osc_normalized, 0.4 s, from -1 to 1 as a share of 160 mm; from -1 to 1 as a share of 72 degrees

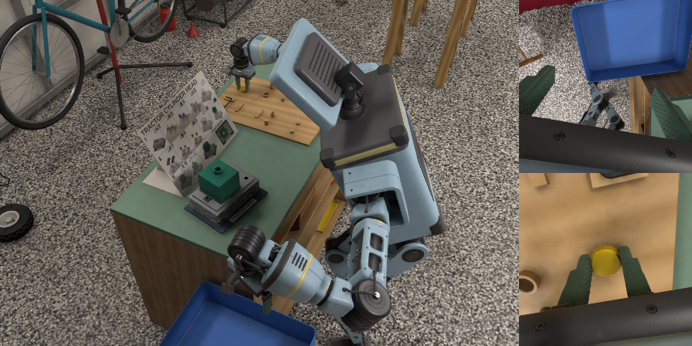R 495 -700 35, 0 0 -100, 92 -40 0, 33. L 374 512 257, 0 0 -100, 70 -72 0, 110. Base. Camera 277 1221 1399, 6 -71 -70, -100 -5 -4

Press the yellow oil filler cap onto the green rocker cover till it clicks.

[0.006, 0.099, 0.178, 0.000, 0.000, 0.021, 0.59, 0.000, 0.000, 0.000, 0.000, 0.000, 0.000, -1.00, 0.000, 0.000, 0.000]
